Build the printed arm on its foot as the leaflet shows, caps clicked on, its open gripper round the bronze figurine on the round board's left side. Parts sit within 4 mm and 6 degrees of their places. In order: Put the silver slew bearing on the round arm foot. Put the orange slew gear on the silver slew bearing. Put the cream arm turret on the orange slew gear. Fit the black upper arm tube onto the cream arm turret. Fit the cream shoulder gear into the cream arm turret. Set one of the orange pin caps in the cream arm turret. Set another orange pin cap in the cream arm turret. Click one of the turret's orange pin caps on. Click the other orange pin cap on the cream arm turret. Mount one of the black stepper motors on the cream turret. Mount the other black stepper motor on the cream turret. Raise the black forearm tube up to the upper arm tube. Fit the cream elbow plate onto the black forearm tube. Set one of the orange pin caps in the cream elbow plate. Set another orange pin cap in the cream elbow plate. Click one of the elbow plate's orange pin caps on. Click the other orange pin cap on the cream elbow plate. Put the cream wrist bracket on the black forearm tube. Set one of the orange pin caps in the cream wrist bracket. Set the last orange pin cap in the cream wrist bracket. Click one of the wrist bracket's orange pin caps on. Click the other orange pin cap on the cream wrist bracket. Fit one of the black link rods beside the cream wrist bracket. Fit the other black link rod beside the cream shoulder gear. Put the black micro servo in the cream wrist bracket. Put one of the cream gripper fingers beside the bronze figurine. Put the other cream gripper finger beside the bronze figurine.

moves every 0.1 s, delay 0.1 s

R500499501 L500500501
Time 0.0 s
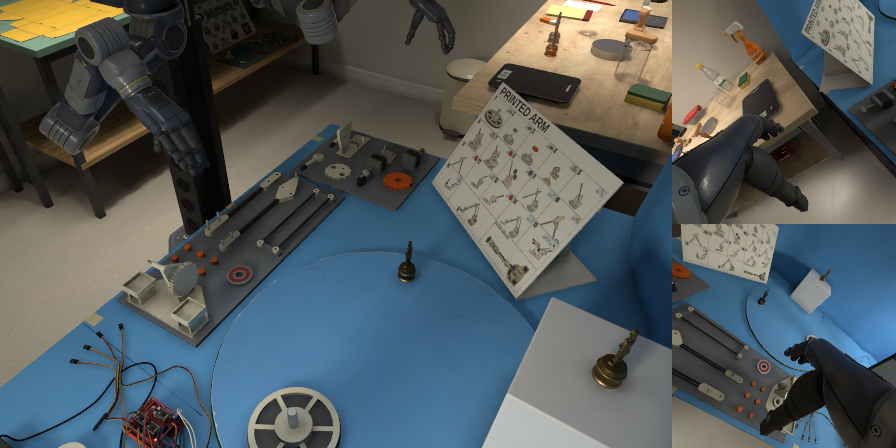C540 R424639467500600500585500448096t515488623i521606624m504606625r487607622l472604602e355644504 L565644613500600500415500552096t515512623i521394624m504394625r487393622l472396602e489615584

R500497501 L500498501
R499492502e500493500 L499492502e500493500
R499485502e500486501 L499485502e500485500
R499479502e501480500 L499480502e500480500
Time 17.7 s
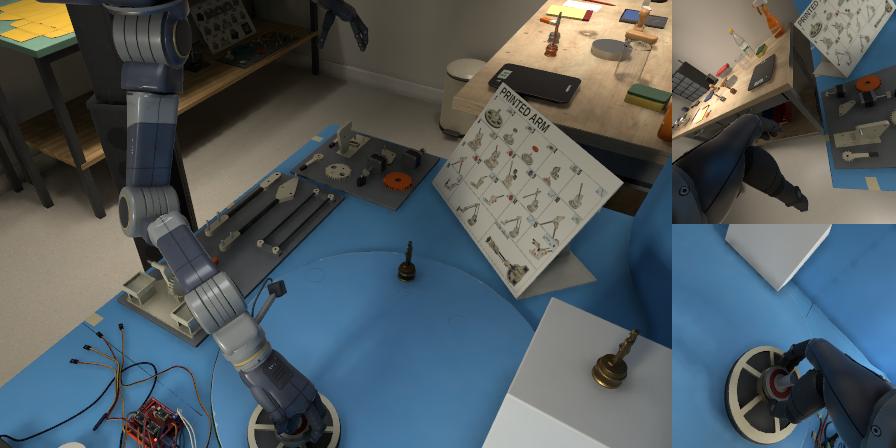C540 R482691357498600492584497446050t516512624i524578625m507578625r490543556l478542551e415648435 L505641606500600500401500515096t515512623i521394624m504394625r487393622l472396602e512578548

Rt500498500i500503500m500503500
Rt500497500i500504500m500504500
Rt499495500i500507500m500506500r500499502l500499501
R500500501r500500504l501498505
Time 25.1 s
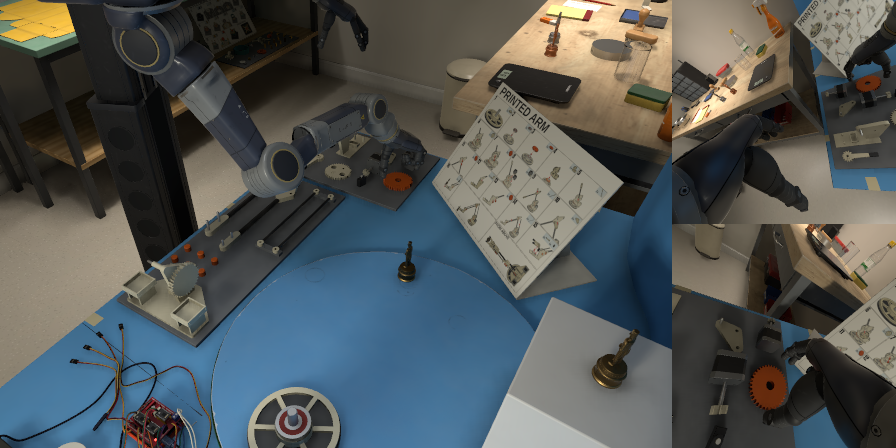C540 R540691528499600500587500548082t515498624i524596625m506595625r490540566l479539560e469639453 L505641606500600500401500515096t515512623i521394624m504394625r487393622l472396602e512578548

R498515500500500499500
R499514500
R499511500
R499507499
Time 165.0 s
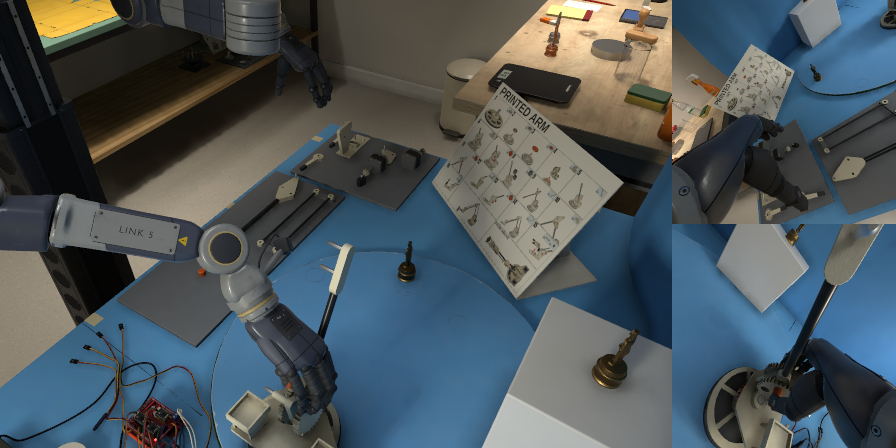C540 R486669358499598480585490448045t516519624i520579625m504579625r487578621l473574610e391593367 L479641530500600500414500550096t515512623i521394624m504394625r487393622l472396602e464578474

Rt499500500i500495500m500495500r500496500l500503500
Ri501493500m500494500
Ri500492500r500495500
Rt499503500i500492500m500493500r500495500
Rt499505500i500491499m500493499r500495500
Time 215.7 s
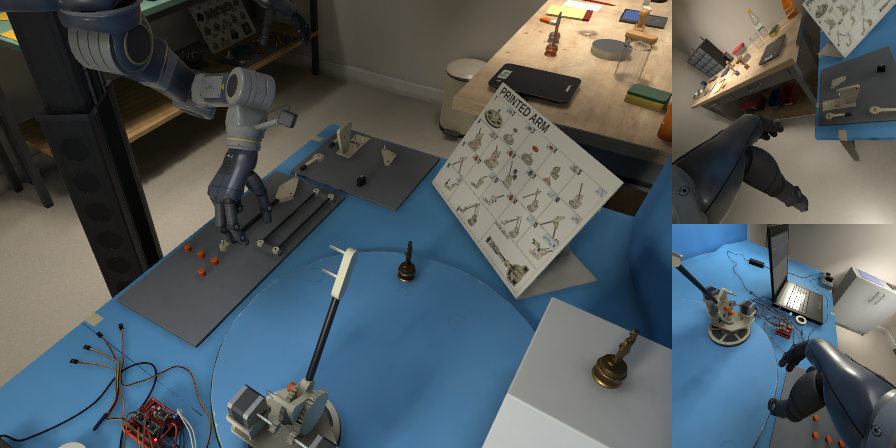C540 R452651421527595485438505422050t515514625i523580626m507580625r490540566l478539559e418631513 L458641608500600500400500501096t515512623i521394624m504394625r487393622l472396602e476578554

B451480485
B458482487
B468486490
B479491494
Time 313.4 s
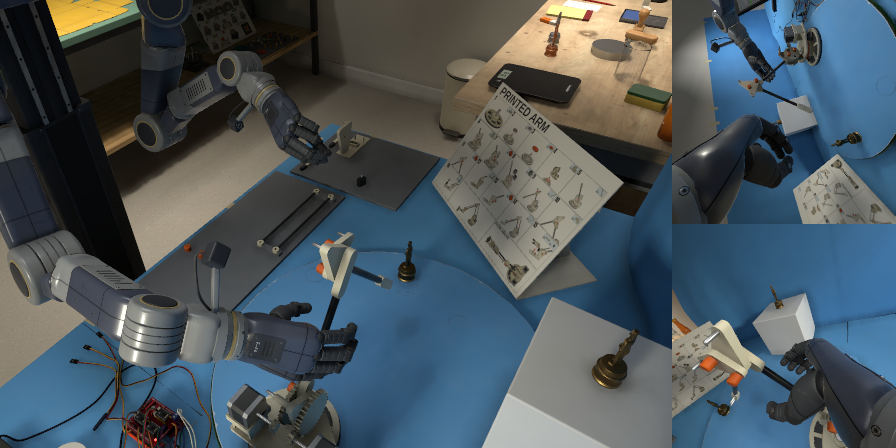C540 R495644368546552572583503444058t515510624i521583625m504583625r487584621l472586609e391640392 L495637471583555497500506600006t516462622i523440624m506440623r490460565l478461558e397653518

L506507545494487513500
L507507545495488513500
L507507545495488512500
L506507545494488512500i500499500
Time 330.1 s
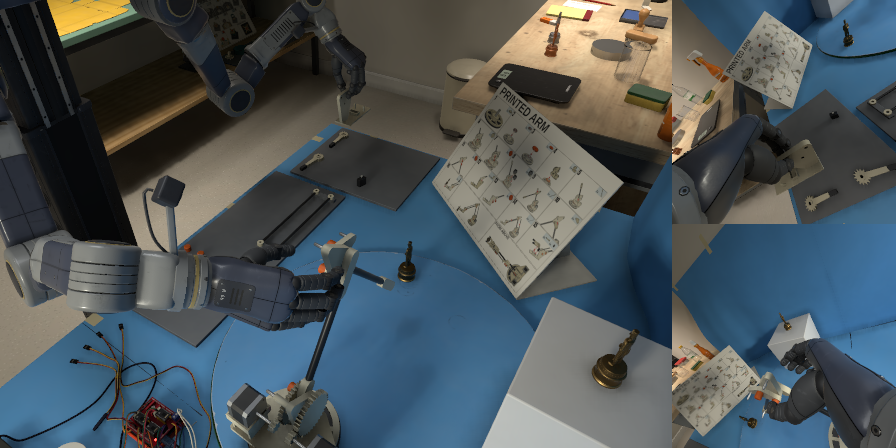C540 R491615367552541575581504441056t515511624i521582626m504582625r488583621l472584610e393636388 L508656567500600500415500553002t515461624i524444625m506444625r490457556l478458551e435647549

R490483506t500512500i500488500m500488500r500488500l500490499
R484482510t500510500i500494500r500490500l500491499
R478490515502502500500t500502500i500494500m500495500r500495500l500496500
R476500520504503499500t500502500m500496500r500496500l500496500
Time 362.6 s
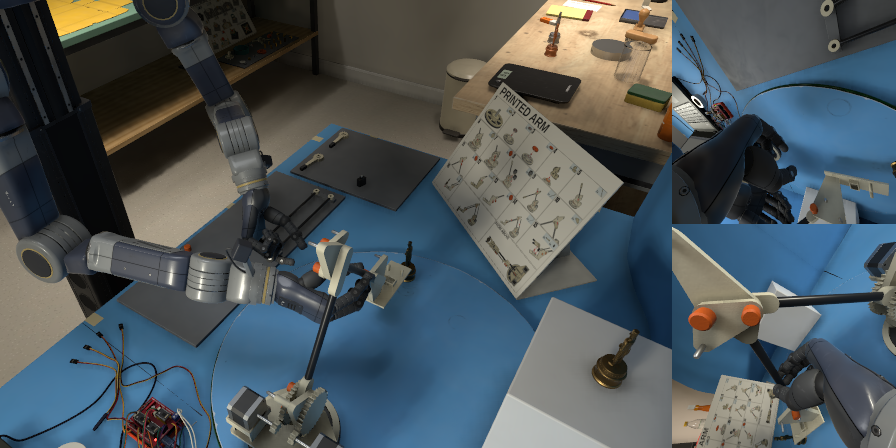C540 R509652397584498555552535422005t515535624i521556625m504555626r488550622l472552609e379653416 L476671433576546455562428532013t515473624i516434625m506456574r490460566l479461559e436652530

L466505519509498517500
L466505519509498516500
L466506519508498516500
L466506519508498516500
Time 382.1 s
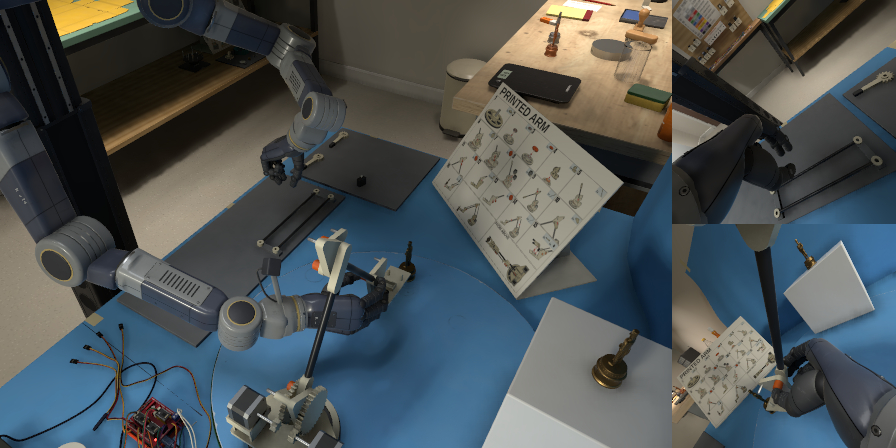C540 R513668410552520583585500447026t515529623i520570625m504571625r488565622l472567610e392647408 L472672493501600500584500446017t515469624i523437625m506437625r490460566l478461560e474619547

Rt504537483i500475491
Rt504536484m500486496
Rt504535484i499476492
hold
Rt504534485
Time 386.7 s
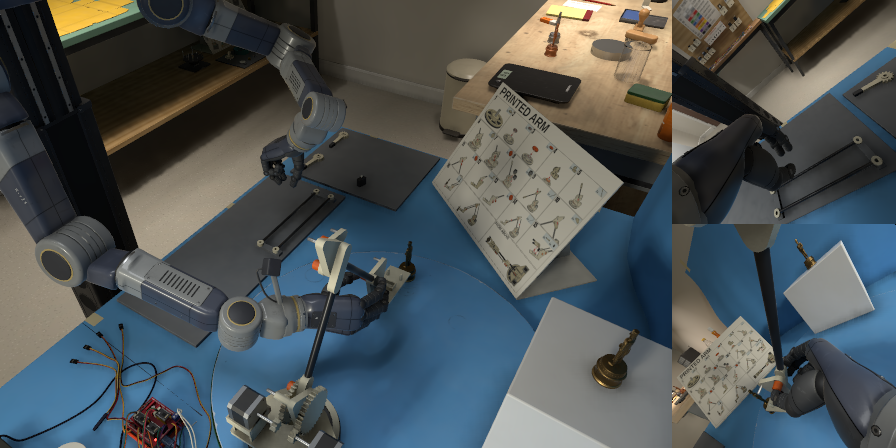C540 R513668410552520583585500447032t516526624i521572626m504573625r488566622l472568610e392647408 L472672493501600500584500446017t515469624i523437625m506437625r490460566l478461560e474619547

Rt500490500i500507500m500507500r500511500l500512500
Rt500490500r500511500l500511500
Ri500503500m500502500
hold
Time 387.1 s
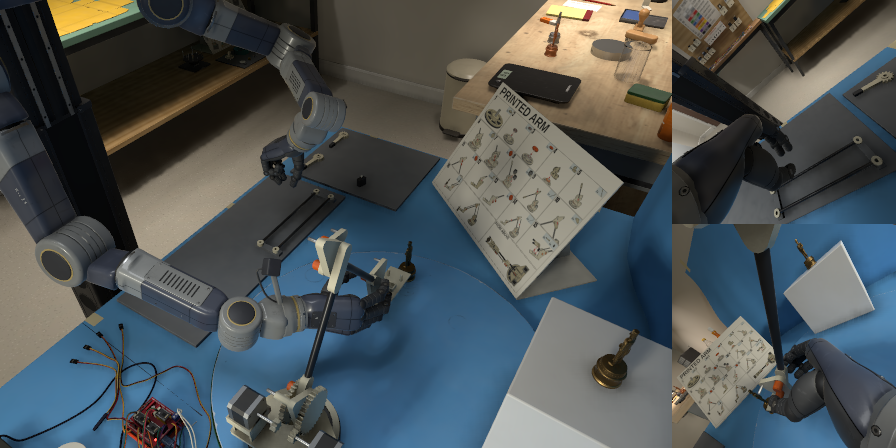C540 R513668410552520583585500447047t515516624i521578625m504578625r488578622l472580610e392647408 L472672493501600500584500446017t515469624i523437625m506437625r490460566l478461560e474619547

hold
R499501501t500500501
R500504502
R502507505500501499500
R503509508
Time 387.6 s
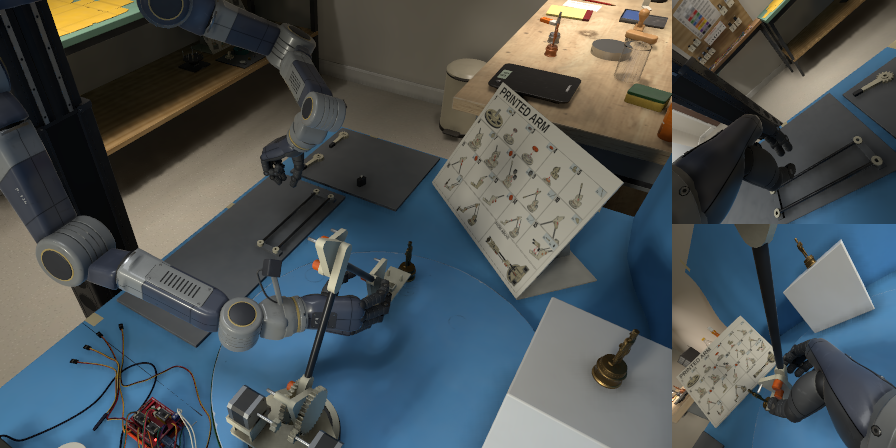C540 R513670411552519583585500447047t515516625i521578625m504578625r488579622l472580610e393647409 L472672493501600500584500446017t515469624i523437625m506437625r490460566l478461560e474619547

R503510509
R503507506
R502504504499500499500
R500501502
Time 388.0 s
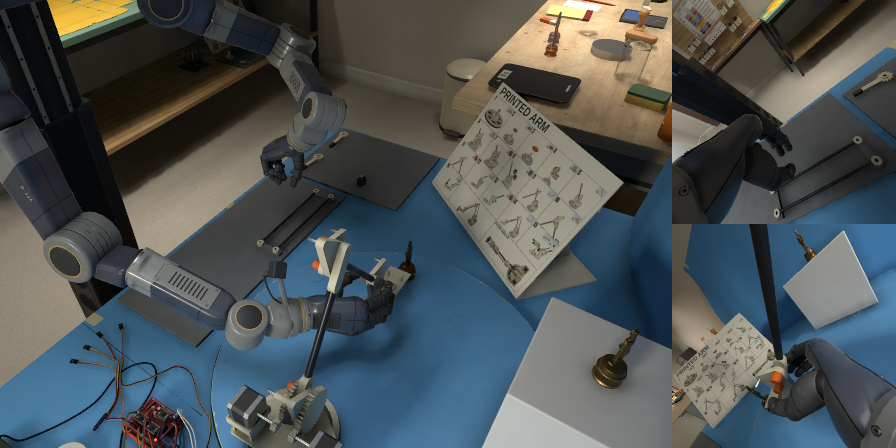C540 R515674414553519583584499446047t515516625i521578625m504578625r488579622l472580610e395646411 L472672493501600500584500446017t515469624i523437625m506437625r490460566l478461560e474619547

R498500501500500500500
R498499500
hold
Rt500509500i500492500m500492500r500491500l500494500
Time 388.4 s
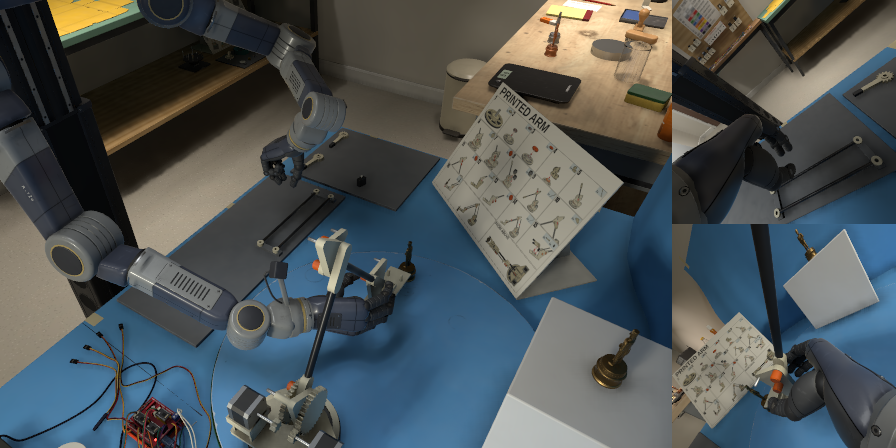C540 R515674414553519583584499446047t515516625i521578625m504578625r488579622l472580610e395646411 L472672493501600500584500446017t515469624i523437625m506437625r490460566l478461560e474619547

Rt500512500i500488500m500488500r500488500l500490500
Rt500512500i500488500m500488500r500488500l500490499
Rt500511497i499495499m500497499r500495500l500493499
Rt502525492i499489497m500496498r500498500
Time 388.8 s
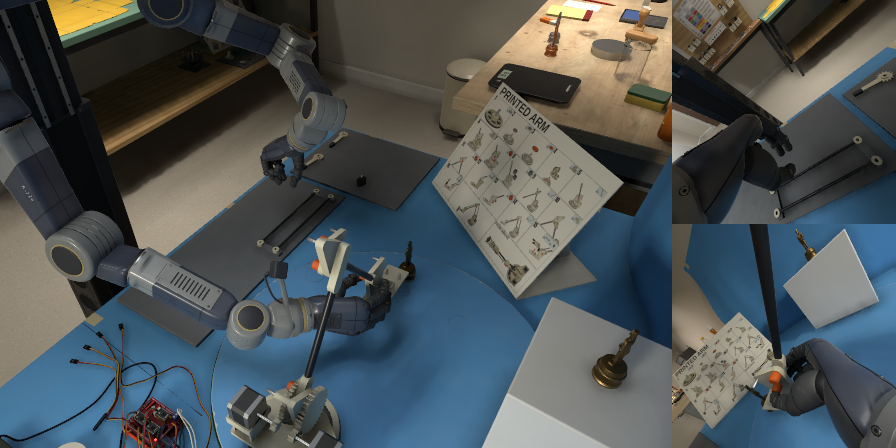C540 R515674414553519583584499446030t515524625i522569626m504568626r488566622l472569609e395646411 L472672493501600500584500446017t515469624i523437625m506437625r490460566l478461560e474619547

Rt504539483i499481493m501493496l500498500
Rt505539482i499477492m501489496
Rt504538482i499473491m501487496r500498500l500497500
Ri498470489r500497500
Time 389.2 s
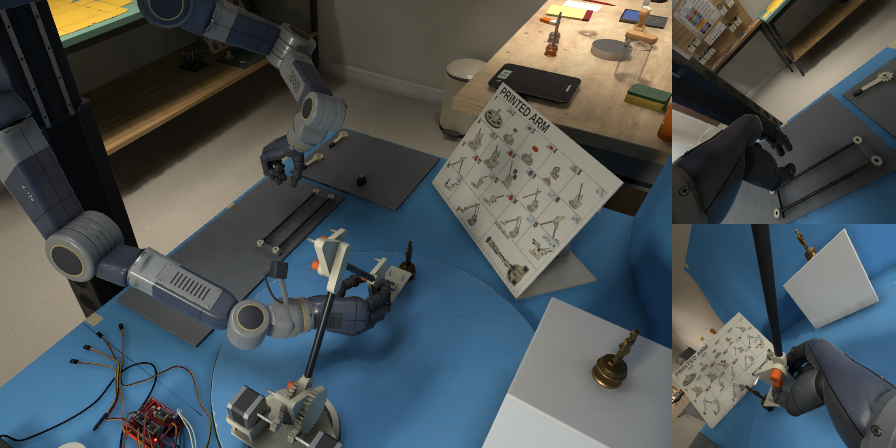C540 R515674414553519583584499446021t516531623i522572626m504563623r488565622l472566609e395646411 L472672493501600500584500446017t515469624i523437625m506437625r490460566l478461560e474619547

Ri498468489m500494499l500497500
Rt503532485i499474492m500496499
Rt503529488i500476494m501498500
Rt502526490i500478494m501499500
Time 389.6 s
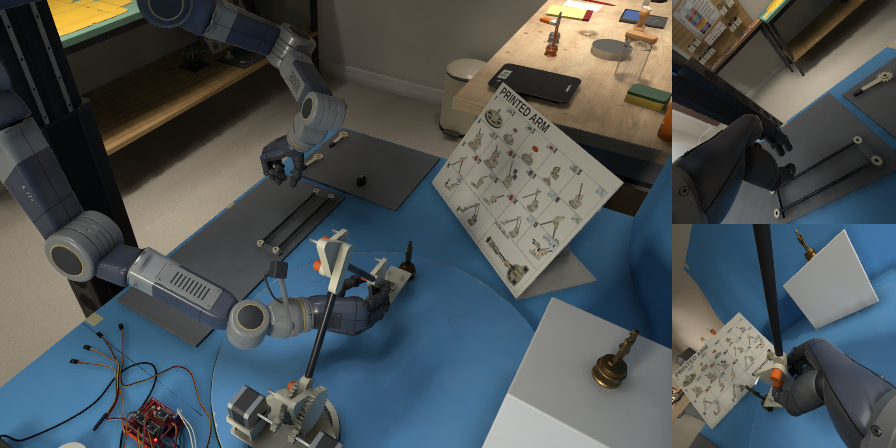C540 R515674414553519583584499446021t516531623i522572626m504563624r488563622l473564609e395646411 L472672493501600500584500446017t515469624i523437625m506437625r490460566l478461560e474619547

Rt501522492i499480495m501500500
Rt499498501i500491499m500502501r500502500l500503500
Rt499498501i499490499m500502502
Ri499489499
Ri499488498m500503502
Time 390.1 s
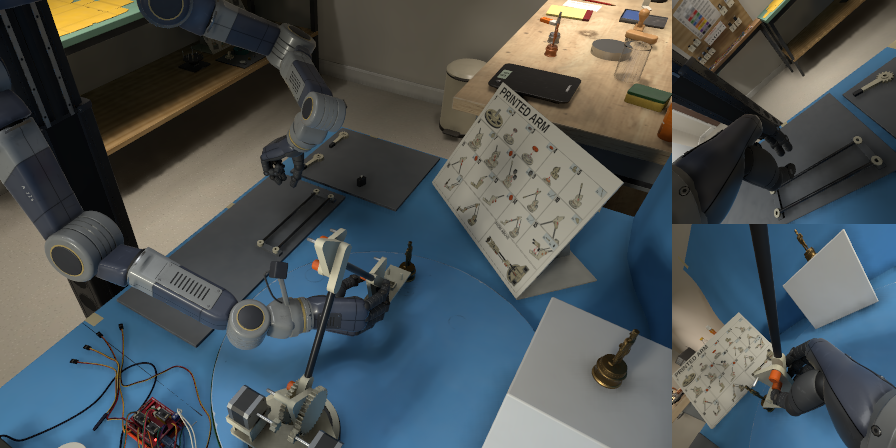C540 R515674414553519583584499446025t516526625i521570626m504562625r488565622l473567609e395646411 L472672493501600500584500446017t515469624i523437625m506437625r490460566l478461560e474619547

Rt498503500i499488498
Rt498504499i499488497m500504501
Rt498506499i499488497m501505501
Rt499507499
R499499500t499506499i499490497m501507502r500502500l500502500
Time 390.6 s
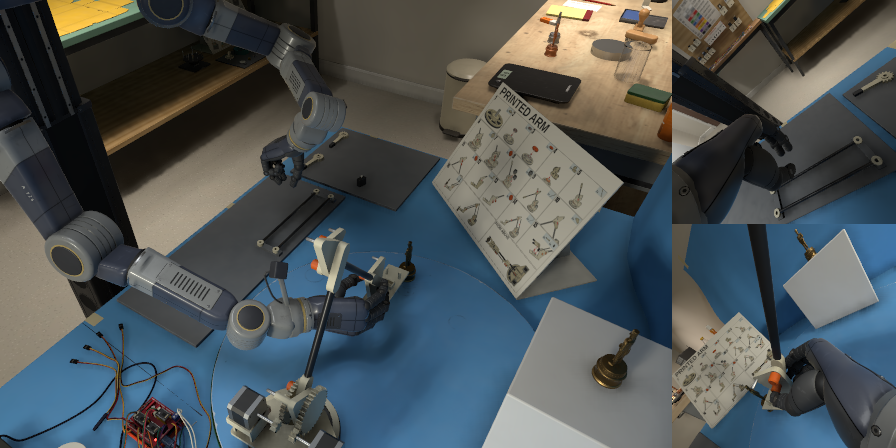C540 R515674414553519583584499446026t515524625i521568626m504563625r488565622l473567609e395646411 L472672493501600500584500446017t515469624i523437625m506437625r490460566l478461560e474619547

R500498500m500508501
R501498500499501500500t498507498i499490496
R501499499
R500499500500501499500t500509498i500491497m500498500
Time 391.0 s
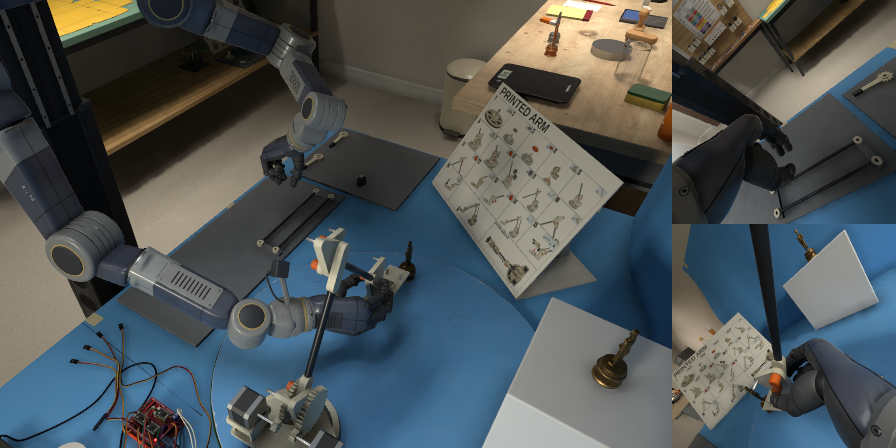C540 R516674414553520582584499446030t514523625i520567625m504571626r488567622l473569609e395646411 L472672493501600500584500446017t515469624i523437625m506437625r490460566l478461560e474619547

Rt500510498m500496499
hold
Rt500511497i500490497
hold
Rt501512497m500498500 L499503500
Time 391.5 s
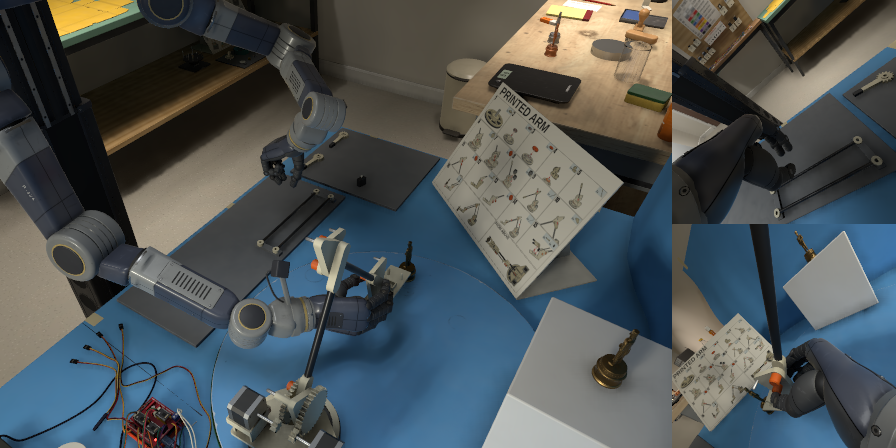C540 R516674414554519582584499445028t514524625i521567625m504568625r488567622l473569609e396646411 L472672493501600500584500446017t515469624i523437625m506437625r490460566l478461560e474619547

L499508500e502497498
Rt501513498 L499515499e505493498
L499522499e506493497
Rt501514497m500498499 L499525500e505495495
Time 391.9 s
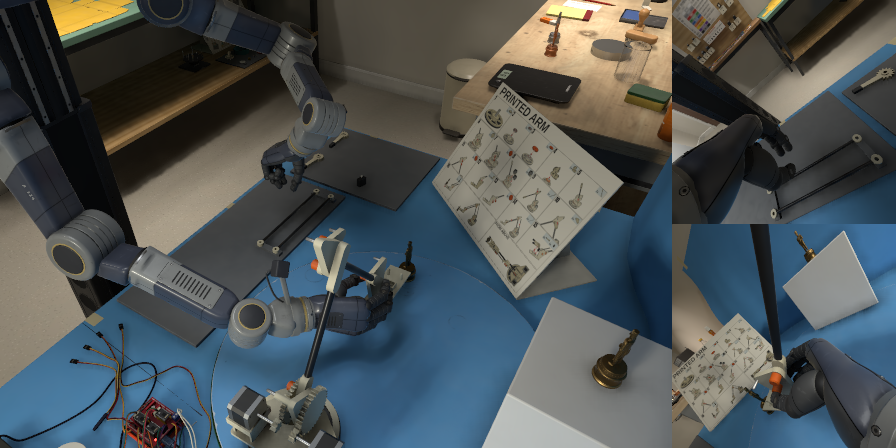C540 R516674414554519582584499445028t515524624i521567625m504568626r488567622l473569609e396646411 L472678492501600500584500446017t515469624i523437625m506437625r490460566l478461560e475617546

Rt501514497 L499524500500500501500e505495494
Rt501515497 L499519500e506494494
Rt501515497 L499513500e505495496
Ri500489497m500497499 L499506500e503497497
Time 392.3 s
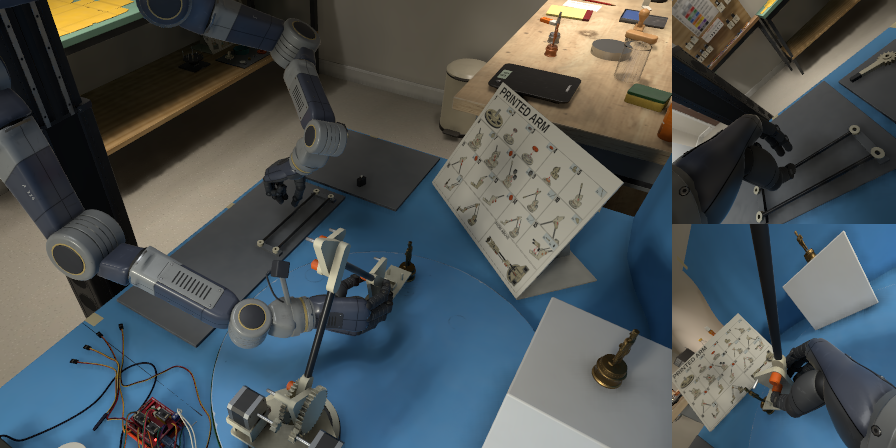C540 R516674414554519582584498445028t515525625i521568625m504568625r488567622l473569609e396646411 L472688492500600500584501446017t515469624i523437625m506437625r490460566l478461560e477615544

Rt501516496i500488497
hold
hold
Rt501516496i499487497m500496499 L499505500500499499500
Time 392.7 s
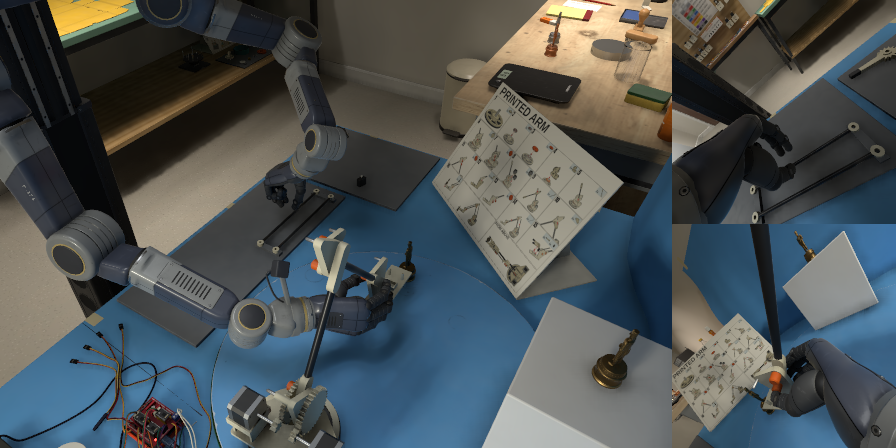C540 R516674414554519582584499445027t515525625i522568625m504567625r488567622l473569609e396646411 L472689492500600500584500446017t515469624i523437625m506437625r490460566l478461560e477615544

Rt501517496 L499512500
L499516500
Ri499486497 L499517500
L499513500
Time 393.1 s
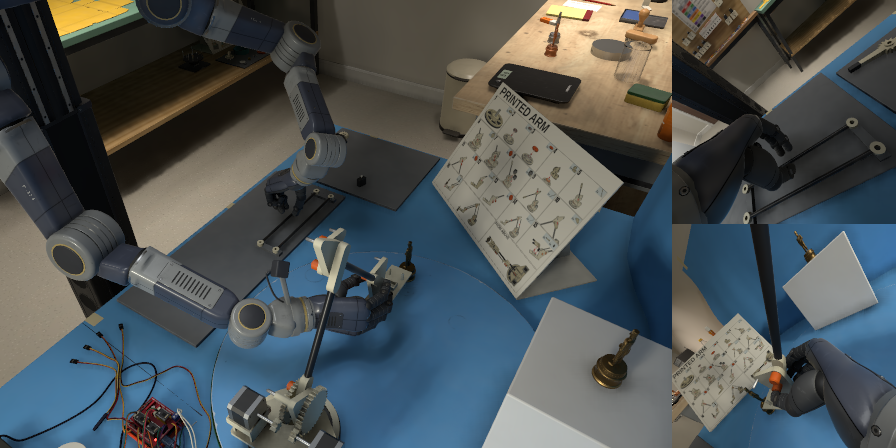C540 R516674414554519582584499445027t515525625i521568626m504567625r488567622l473569609e395646411 L472696492500600500585500447017t515469624i523437625m506437625r490460566l478461560e476618543

Ri499486496 L499508500
Rt501518495
Ri499485495
Rt501519495m501496499
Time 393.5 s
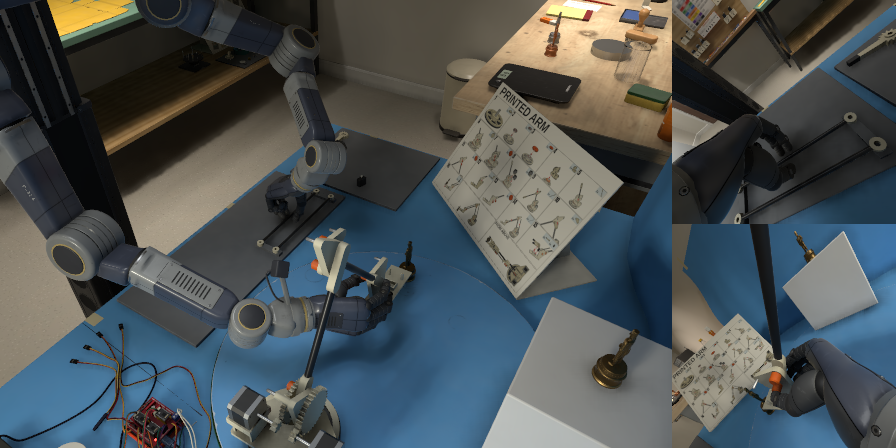C540 R516674414554519582584498445027t515525625i521568626m504567625r488567622l473569609e395646411 L472697492500600500585500447017t515469624i523437625m506437625r490460566l478461560e476619542

hold
Lt500497500i500503500m500504500
Rt501520495 Lt500496500i500504500m500505500
Lm500505500
Rt501520494i500485495 Lt500496500i500504500m500504500
Ri500484495 Li500504500m500503500
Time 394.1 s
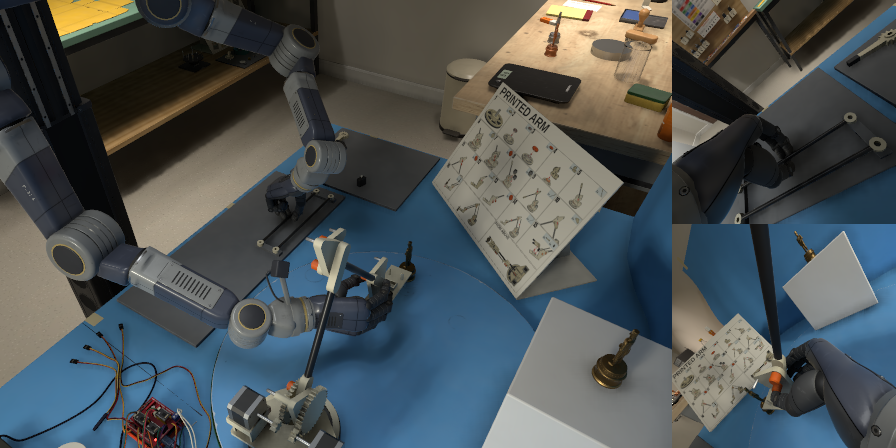C540 R516674414554519582584498445027t515525625i521568626m504567626r488567622l473569609e396646411 L472697492500600500585500447009t515465624i523441625m506442625r490460566l478461560e476619542

Rt501521494 Lt500499500i500501500m500501500
Lt501491497i499504498m500505497r500500499l501500499
Lt502480492i498509496m499511495r500500497l501500497
Lt504472488i498513495m499514493
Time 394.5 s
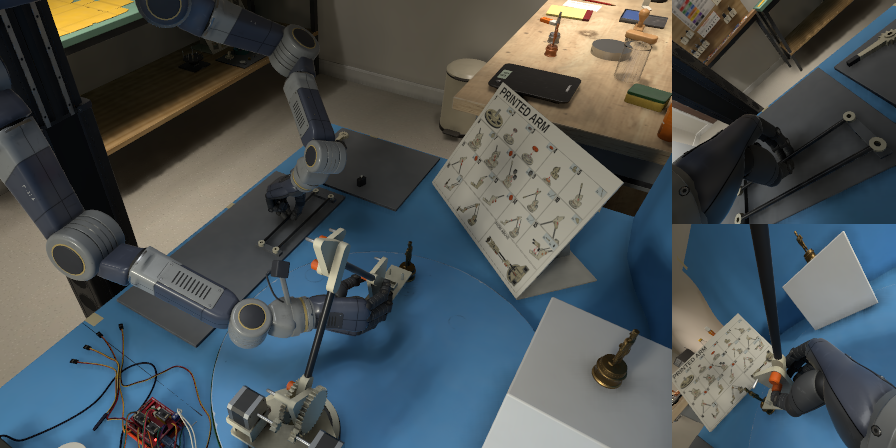C540 R516674414554519582584499445027t515526625i522568626m504567626r488567622l473569609e395646411 L472697492500600500585500447001t515461623i523444624m506445624r490460565l479461559e476619542

Ri499483495 L499498500t504471486i498515494m499515493r500500497
Rt501521494 L499495500m499514492r500500497l501499497
Rt501522494 L499489499499500500500t503475488i497514494m499513493
Ri498483494 L499484499t502479491i497510496m499511494r500500497
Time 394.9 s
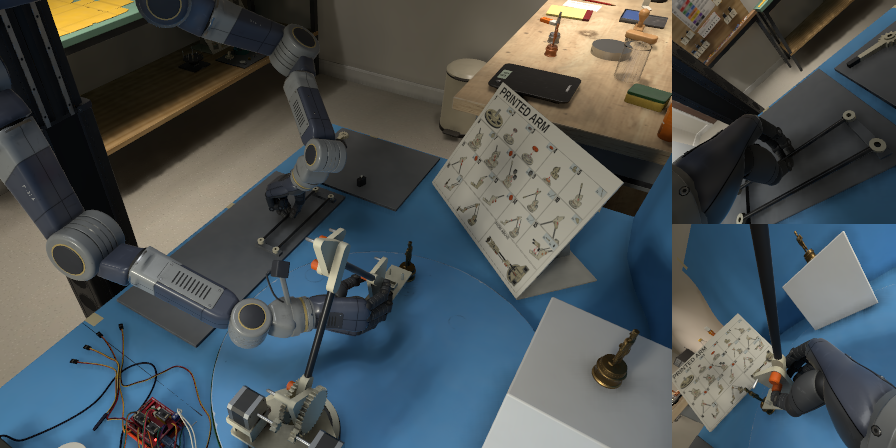C540 R516674414554519582584499445027t515526625i522568626m504567626r488567622l473569609e395646411 L472694492500600499585499447000t515460623i524446624m505446625r490460561l479460555e476618543

Rm500496498 L501480496498498498500t501484494i497507497m499509496r500499497l500500498e504490505
Ri499482494 L502478492495497496500t501492497i498504499m501502499l500500498
L503478486492496495500t499509504i500497502m501493503r500500504l500501504
L504481481489495494500t499508503
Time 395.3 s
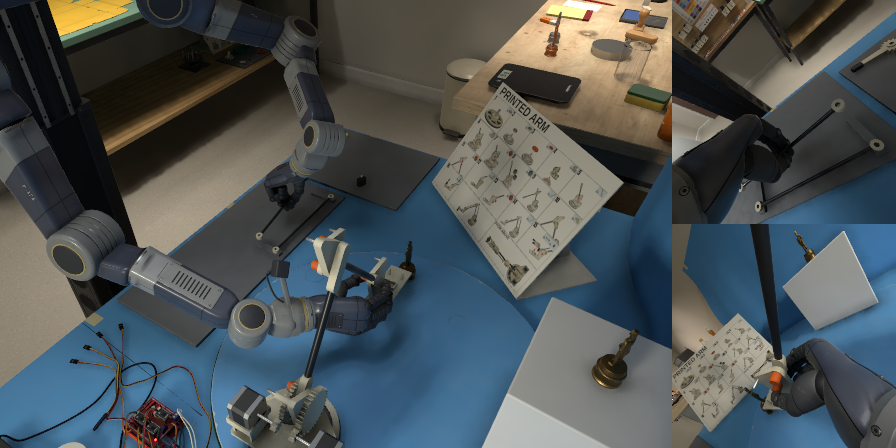C540 R516674414554519582584499445027t515526625i521568625m504567625r488567622l473569609e396646411 L474686488505600492586491451000t516455622i523446625m506449623r490459559l479460554e477614547

L505483477487494492500
Rt502523493i499482494 L506484476486493491500i500499500r500500502l500500503
Rm501496499 L506485475486493491500r500500502
Ri499481494 L506486474486493490500r500500502
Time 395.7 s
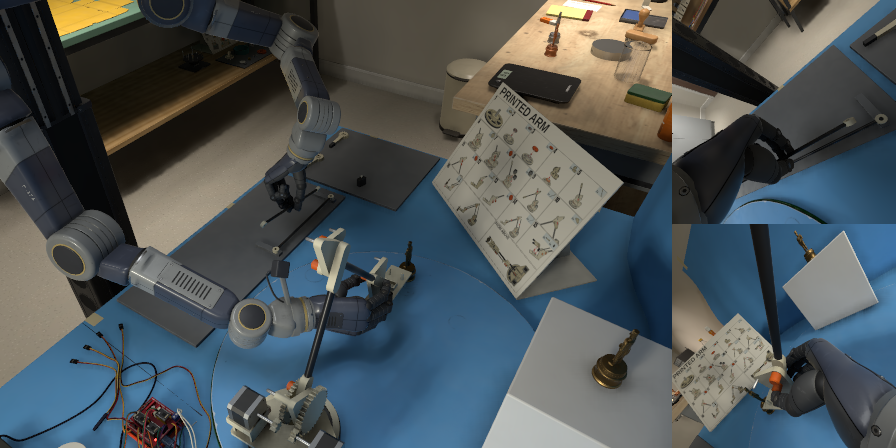C540 R516674414554519582584499445026t515526625i521568625m504567625r488567622l473569609e396646411 L477679477520594473588471463003t515462624i524444626m506444625r490460564l479461559e475615550

L506486474485493490500r500500502
L506485474485492491500
Rt502524493 L506486475485493491500e495504504
L506486474485493490500
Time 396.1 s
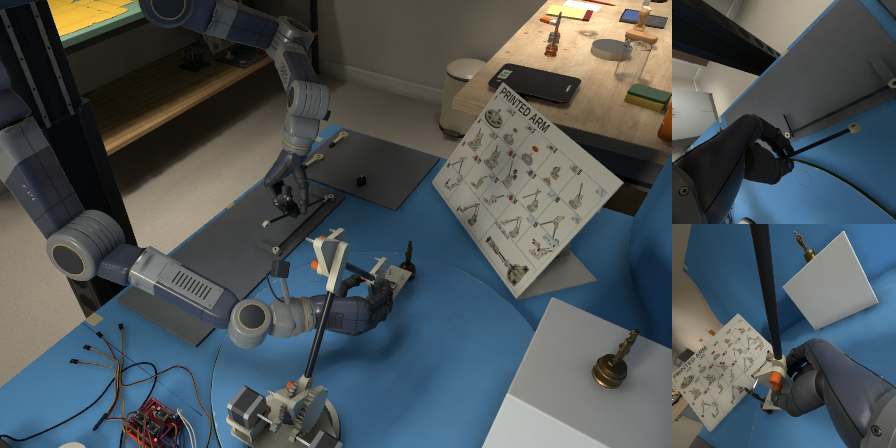C540 R516674414554519582584499445027t515526625i521568625m504567625r488567622l473569609e396646411 L482672463539580455585450484003t515462624i524444626m506444625r490460566l479461560e472617553

Ri500480494 L506486474486493490500
L505486474486493491500
L505486474485493491500
Ri499480493 L506487474485493491500
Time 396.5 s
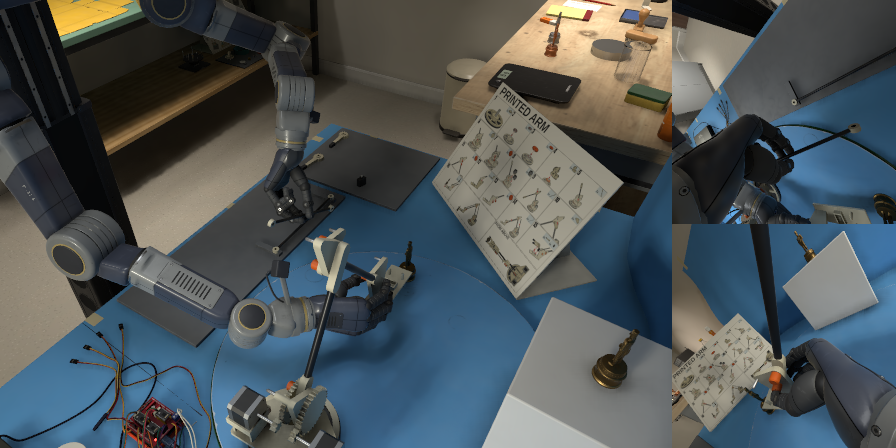C540 R516674414554519582584499445026t515526625i522568626m504567625r488567622l473569609e396646411 L485665451554563444578438506003t515462624i524444626m506444625r490460566l479461560e469621553

Ri498480493 L506487474485493490500
Rt501525493m500496499 L506487473485493490500
Ri498479493 L506486473485493491500
L506487473486493491500
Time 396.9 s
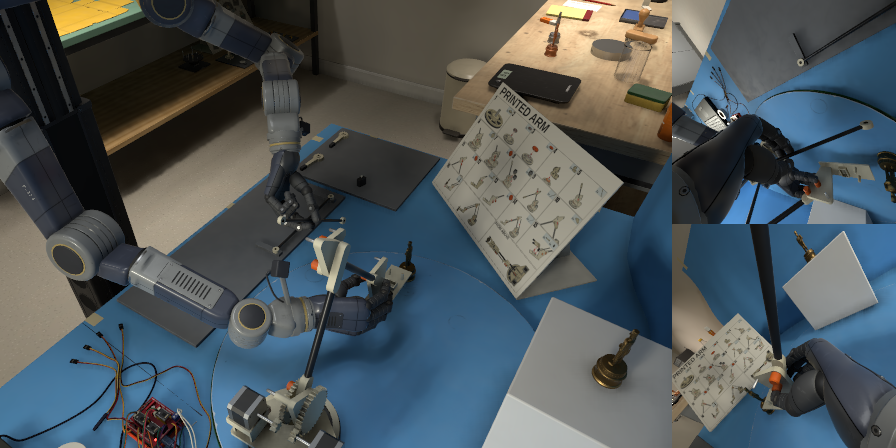C540 R516674414554519582584499445026t515526625i521568626m504567625r488567622l473569609e396646411 L489659440566544439569432526003t515462624i524444626m506444625r490460566l479461560e465628550

L506487473486493490500
L506487473485493490500
Rt502525492i500479492 L506488472485493490500
L507488472486493491500
